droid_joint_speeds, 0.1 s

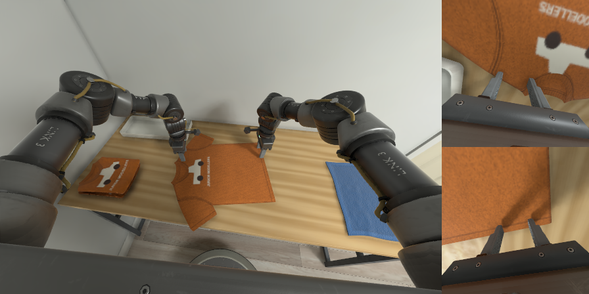R joints 86 2 -126 49 -58 20 46, 645 -151 24, 0 0 -100, 99 13 0, 52. L joints 90 19 -126 74 -55 10 -114, 592 235 23, 0 0 -100, -99 -14 0, 53. Torso joints 725. Base. Head 5 50. Camera 127 7 656, 64 5 -77, 9 -100 0

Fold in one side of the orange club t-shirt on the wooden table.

[-0.06, -0.06, -0.03, -0.11, 0.02, 0.02, -0.02, 0.52, -0.06, 0.00, -0.02, -0.03, 0.05, -0.03, -0.02, 0.52, 0.000, 0.000, 0.000, 0.00, 0.00, 0.00]
